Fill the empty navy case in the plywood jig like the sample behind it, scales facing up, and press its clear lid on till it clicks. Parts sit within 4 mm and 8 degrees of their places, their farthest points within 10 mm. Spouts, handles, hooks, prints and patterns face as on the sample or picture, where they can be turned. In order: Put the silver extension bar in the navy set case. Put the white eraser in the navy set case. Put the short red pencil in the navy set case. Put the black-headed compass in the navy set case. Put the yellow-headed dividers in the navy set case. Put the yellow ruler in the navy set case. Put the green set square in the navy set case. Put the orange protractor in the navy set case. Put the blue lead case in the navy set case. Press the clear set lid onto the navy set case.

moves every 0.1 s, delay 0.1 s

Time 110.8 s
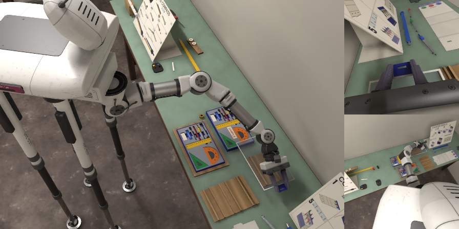C551 R611831408529557423406501465040e525758498

R453493531
R452497531
R452498530
R452499531
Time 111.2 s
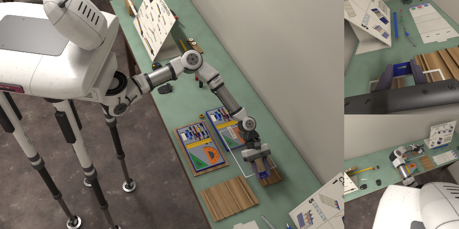C551 R592827421530557423406501465040e515748519

R452500531
R452500531
R452501531
R452503531
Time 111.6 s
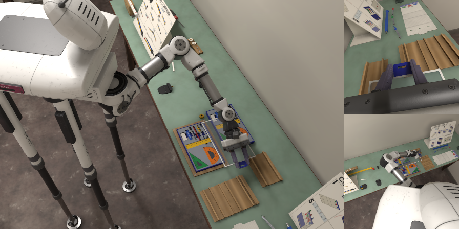C551 R571826435530557423406501465040e501744536

R452504531e460497531
R453504531500501500500e458497528
R454506530e458499525
R462514524e466508521
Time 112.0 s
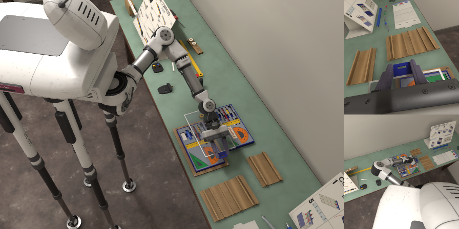C551 R551828448529557423406501465040e484743549

R472523518500500500500e477517515
R485524510500500500500e490517508
R495518504
R500509501
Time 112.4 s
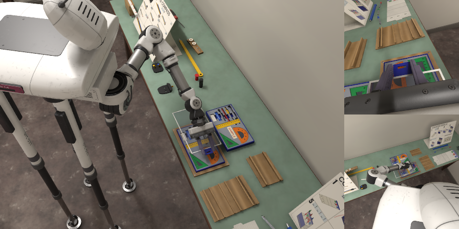C551 R538836456530556423406501465040e473749556

R500504500
hold
hold
R501500495
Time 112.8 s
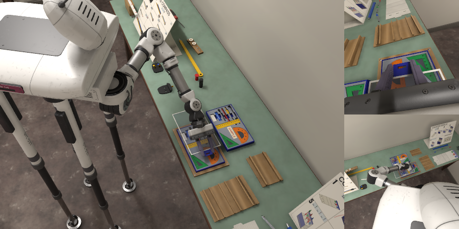C551 R538838456529556423406501465040e473751556

R503501489
R505502480
R507504472501500501500
R507506468
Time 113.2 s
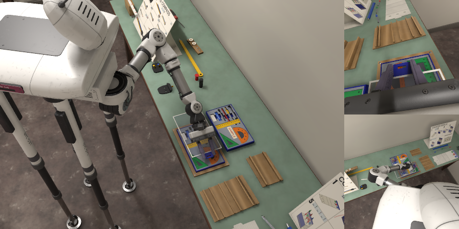C551 R539839451529556423406501465040e477752555

R508507470
R506506478
R504504487
R502502494
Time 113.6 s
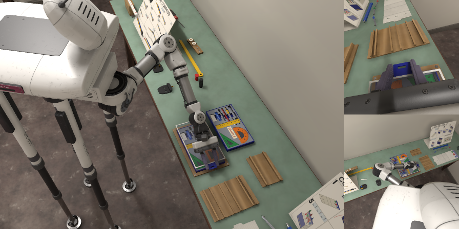C551 R542841439529557423406501465040e489754548

R500501498501500500500
hold
hold
hold
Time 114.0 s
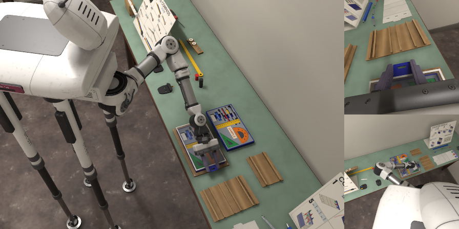C551 R543842438529557423406501465040e491755547

hold
R500499501
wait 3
R501502500
R501504500500499500500
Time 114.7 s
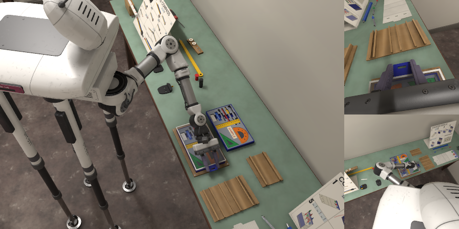C551 R543842438529557423406501465040e490755547

R500506500
R500505500
R500504500
R500503500
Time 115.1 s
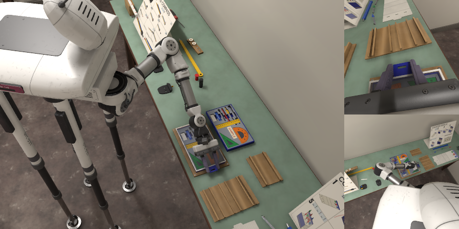C551 R543844438530557424407501464040e491757547

hold
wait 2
R500500500500500500512
hold
hold
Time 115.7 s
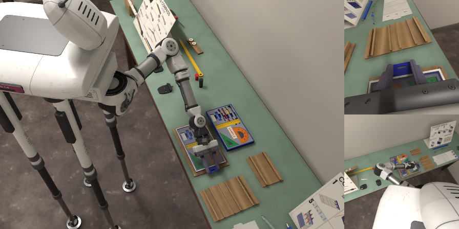C551 R543845438530557423407501465040e490758547

hold
hold
hold
R500497500
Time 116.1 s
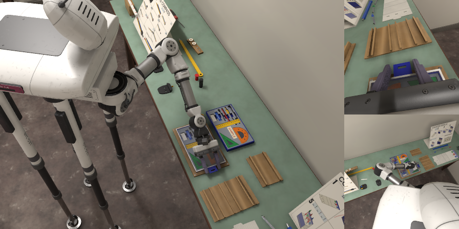C551 R543845438530557423407501464052e491758547

R500492500
R498487507500500500460
R494485518
R488488531
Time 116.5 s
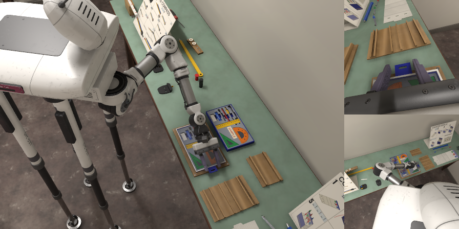C551 R543841440530557424407501464052e489755548

R484493542500500501500
R482497548
R482498550e454492518
R483499545e458493514
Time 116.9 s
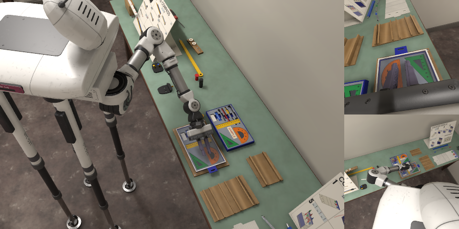C551 R536838458529558424407500464012e473749556

R486501538e464496511
R490506526e477502507
R495512513e492508503
R499514503e501512501
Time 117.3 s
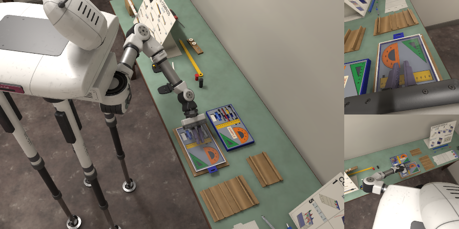C551 R530839472529558424407500464012e458748561

R500511500e503510500
R500507500e503504500
R500507500
R501509500
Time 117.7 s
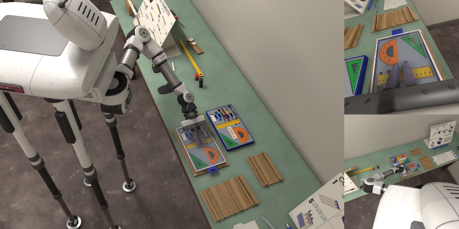C551 R530843473529557423406500465012e458752562

R501511501
R501513501
R501514501
R501514501
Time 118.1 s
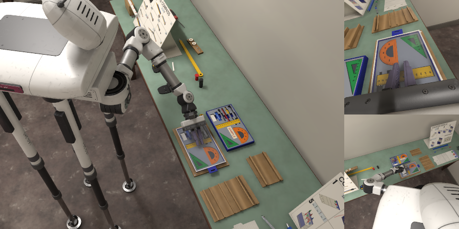C551 R530843473529556422406500465012e458753562

hold
hold
R501509500
R501503501503499502540
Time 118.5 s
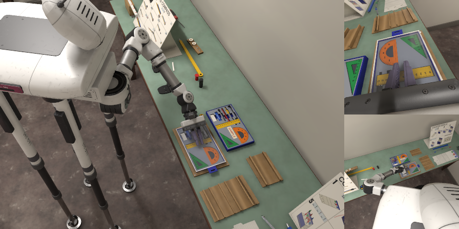C551 R530843473529555422406500465012e457754562

R500490502503499502540
R498475504502500501540
R495462513501500500540
R492459521500500500540
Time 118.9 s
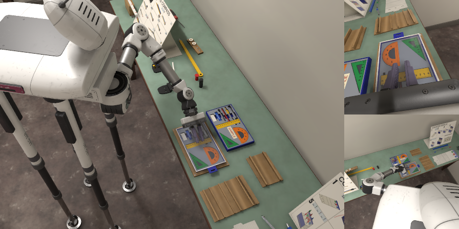C551 R530836474529557423407500464023e456748561

R492463522500500500540e473467495
R493469519500500500540
R495478513500500500540
R497487508499501500539
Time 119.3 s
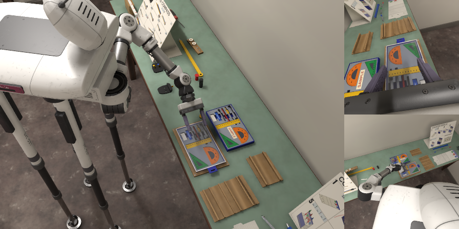C551 R526821483530558424407500464079e445734560

R498495503
R500498501500500500500
R500500500
hold
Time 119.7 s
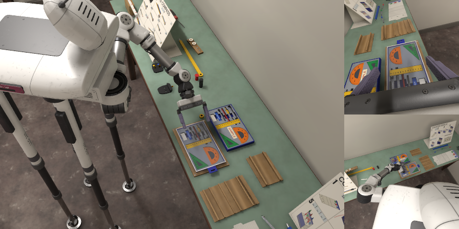C551 R526819484529558424407500464110e442731559

hold
hold
hold
hold
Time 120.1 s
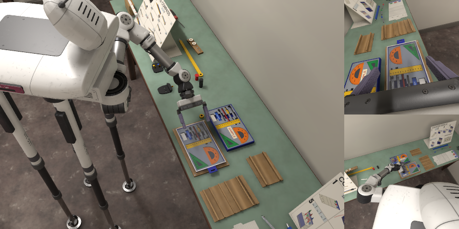C551 R526819484529558424407500464110e442731559

hold
hold
hold
hold
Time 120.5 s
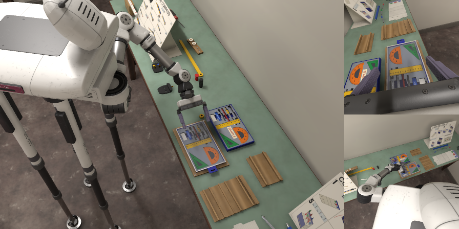C551 R526819484529558424407500464110e442731559

done
